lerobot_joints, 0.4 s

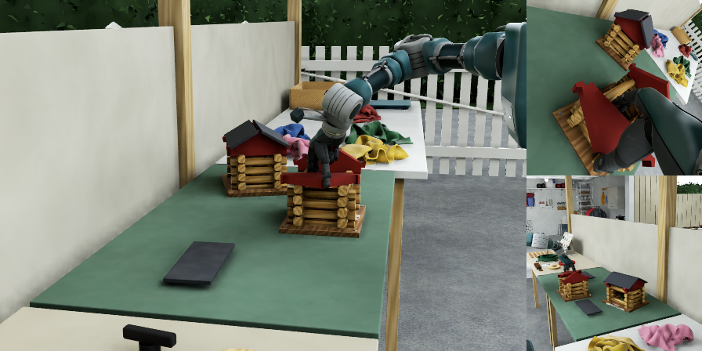R joints 87 55 -106 115 51 -97 128, 496 -259 141, 0 0 -100, 44 -90 0, 89, tips 15 -5 124, 24 101 126, 7 98 126, -10 41 59, -22 40 53. Torso joints 741. Base. Camera 299 1320 524, 20 -95 -23, -98 -21 -1
{"j1.pos": 87.4, "j2.pos": 54.6, "j3.pos": -105.9, "j4.pos": 115.2, "j5.pos": 51.1, "j6.pos": -97.3, "j7.pos": 128.3, "grip.pos": 93, "thumb_x.pos": 14.8, "thumb_y.pos": -4.9, "thumb_z.pos": 124.3, "index_x.pos": 23.9, "index_y.pos": 101.0, "index_z.pos": 125.6, "middle_x.pos": 6.5, "middle_y.pos": 98.2, "middle_z.pos": 125.5, "ring_x.pos": -10.1, "ring_y.pos": 40.7, "ring_z.pos": 58.7, "little_x.pos": -22.1, "little_y.pos": 40.2, "little_z.pos": 53.3, "t1.pos": 741.3, "forward.pos": 0.0, "left.pos": 0.0, "turn_left.pos": 0.0}

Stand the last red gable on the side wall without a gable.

{"j1.pos": 94.4, "j2.pos": 52.6, "j3.pos": -104.9, "j4.pos": 114.8, "j5.pos": 57.2, "j6.pos": -103.5, "j7.pos": 112.8, "grip.pos": 93, "thumb_x.pos": 14.9, "thumb_y.pos": -5.4, "thumb_z.pos": 124.3, "index_x.pos": 23.8, "index_y.pos": 99.2, "index_z.pos": 125.6, "middle_x.pos": 6.5, "middle_y.pos": 99.0, "middle_z.pos": 125.5, "ring_x.pos": -10.1, "ring_y.pos": 40.7, "ring_z.pos": 63.8, "little_x.pos": -21.6, "little_y.pos": 39.2, "little_z.pos": 58.5, "t1.pos": 738.9, "forward.pos": 0.1, "left.pos": -0.1, "turn_left.pos": 0.0}
